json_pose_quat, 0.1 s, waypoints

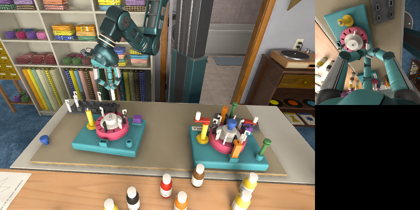R 446 229 221, -1 0 -100, -99 -16 1, 2, tips 0 -9 151, 8 4 152, -8 5 152. Base. Camera 570 830 559, -39 -70 -59, -87 49 0
{"arm": {"position": [0.446, 0.229, 0.221], "rotation": [0.005, 0.763, -0.647, -0.003], "gripper": 0.002, "thumb": [0.000, -0.009, 0.151], "index": [0.008, 0.004, 0.152], "middle": [-0.008, 0.005, 0.152]}, "base": [0.000, 0.000, 0.000]}

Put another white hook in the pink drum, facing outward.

{"arm": {"position": [0.439, 0.250, 0.218], "rotation": [0.003, 0.798, -0.603, -0.002], "gripper": 0.000, "thumb": [0.000, -0.003, 0.148], "index": [-0.002, -0.001, 0.146], "middle": [0.001, -0.001, 0.146]}, "base": [0.000, 0.000, 0.001]}
